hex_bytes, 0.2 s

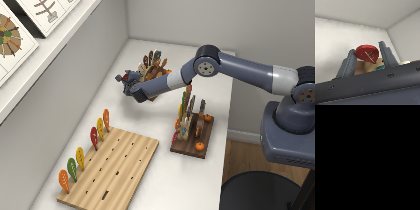R -155 972 1252, -35 32 88, 27 -87 42, 47. Base. Camera 1096, 0 68 74, 100 0 0

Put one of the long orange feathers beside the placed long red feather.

87F80079780080080079B800800800
